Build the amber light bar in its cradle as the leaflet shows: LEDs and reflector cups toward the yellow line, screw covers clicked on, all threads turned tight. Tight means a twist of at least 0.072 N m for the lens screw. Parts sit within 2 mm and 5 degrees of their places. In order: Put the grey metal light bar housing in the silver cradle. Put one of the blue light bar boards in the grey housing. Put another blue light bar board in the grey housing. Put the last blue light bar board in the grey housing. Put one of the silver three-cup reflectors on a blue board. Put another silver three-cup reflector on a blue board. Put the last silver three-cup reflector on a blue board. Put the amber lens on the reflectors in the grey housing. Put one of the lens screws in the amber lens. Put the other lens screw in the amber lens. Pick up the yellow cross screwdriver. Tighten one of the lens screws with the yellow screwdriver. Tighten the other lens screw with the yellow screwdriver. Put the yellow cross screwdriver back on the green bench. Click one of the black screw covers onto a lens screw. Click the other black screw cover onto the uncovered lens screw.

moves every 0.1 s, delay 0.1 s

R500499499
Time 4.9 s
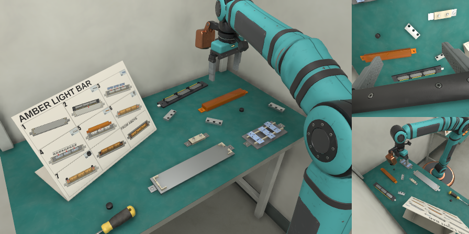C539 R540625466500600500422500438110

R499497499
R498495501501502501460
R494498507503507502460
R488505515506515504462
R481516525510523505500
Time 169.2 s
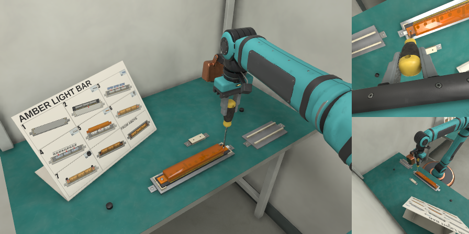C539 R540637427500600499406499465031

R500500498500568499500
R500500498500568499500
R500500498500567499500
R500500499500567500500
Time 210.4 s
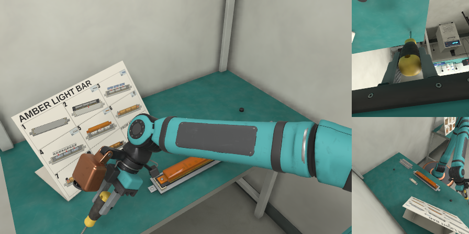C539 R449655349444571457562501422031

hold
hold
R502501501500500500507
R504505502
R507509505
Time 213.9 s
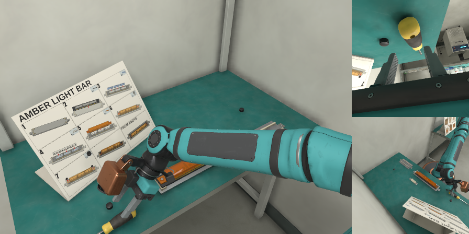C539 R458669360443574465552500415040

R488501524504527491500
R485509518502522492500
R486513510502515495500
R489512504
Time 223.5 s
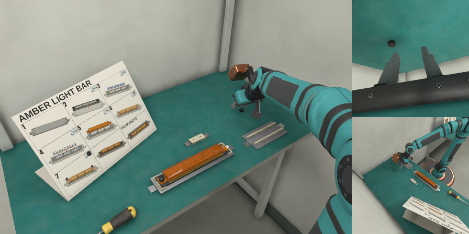C539 R562665475484582555404499473040

R521514528502519499500
R511511518501512499500
R504506508501506499500
hold
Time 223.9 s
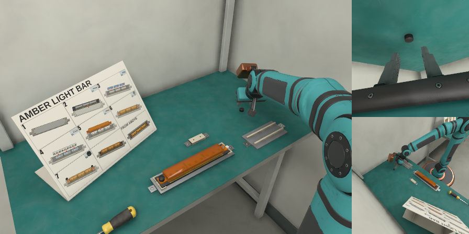C539 R568670485496581558400500494040

hold
hold
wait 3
R499499498
hold
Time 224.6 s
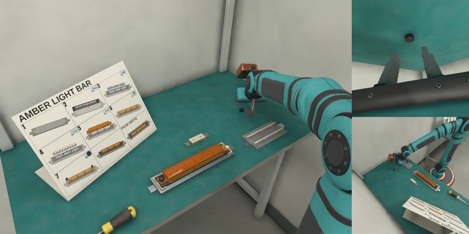C539 R569671486498581559400500497040

hold
hold
R500500502
R499503506
R499510511
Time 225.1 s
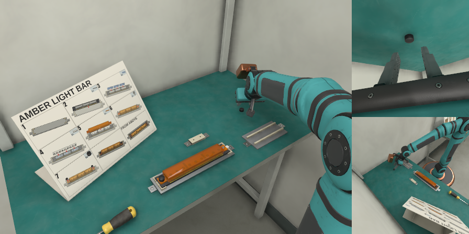C539 R568671486498581559400501497040

R499517513
R500521510
R500520506
R500514501
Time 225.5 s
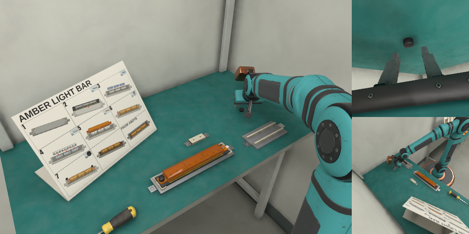C539 R568677490498581559400500497040

R500509500
R500504499
hold
hold
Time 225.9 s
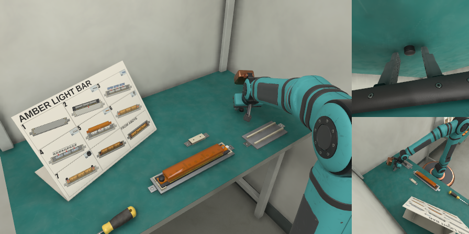C539 R568681491498581559400500497040

R500498499500500500460
hold
hold
hold
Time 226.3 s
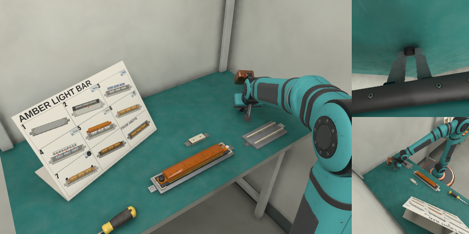C539 R568681491498581559400500497019

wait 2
R499494498
R499488498
R498476496500502500500
R497466492500504500500
R492459481500509500500
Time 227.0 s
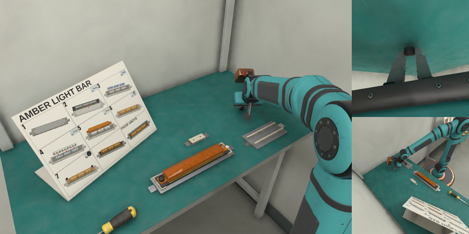C539 R568678490499581559400500497019

R487458470500514500500
R482464458500519500500
R479473451500522500500
R476483446500524500500
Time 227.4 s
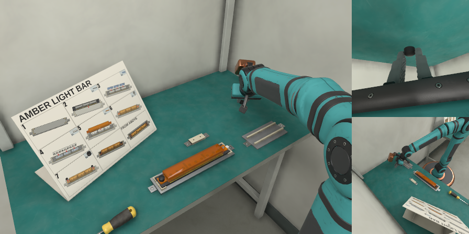C539 R564664482507581558401500511019

R475490443500525500500
R474495442499525500500
R474499441499525500500
R474503441499525500500
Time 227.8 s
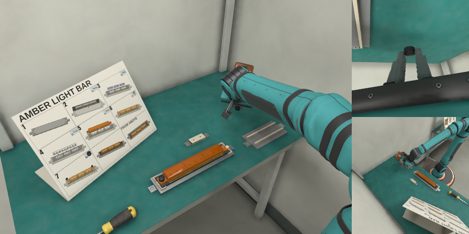C539 R556660463523581554408500539019

R474506441499525500500
R475510442499525500500
R475514444499525501500
R478519451499522501500
